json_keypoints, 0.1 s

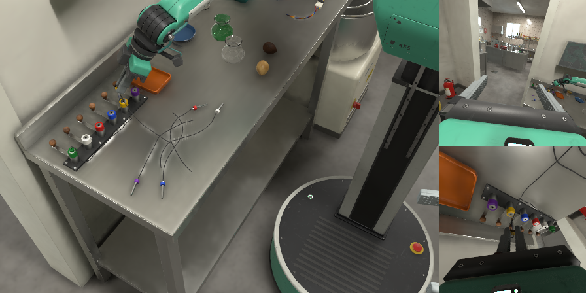R 307 -688 948, 38 -38 -84, 72 69 1, 11. L 576 65 1306, 35 -93 -7, -93 -35 -2, 110. Camera 909 -22 1782, -53 -32 -78, -52 85 0
{"right": {"points": [261.4, -641.5, 1049.5, 295.7, -698.3, 948.3, 317.9, -677.0, 948.5]}, "left": {"points": [533.0, 177.2, 1314.2, 514.8, 42.3, 1304.3, 636.3, 88.4, 1306.7]}}

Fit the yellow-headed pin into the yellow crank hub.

{"right": {"points": [262.2, -635.7, 1047.3, 296.8, -689.7, 945.4, 311.3, -675.9, 944.9]}, "left": {"points": [532.9, 177.2, 1314.1, 514.7, 42.3, 1304.2, 636.3, 88.4, 1306.8]}}
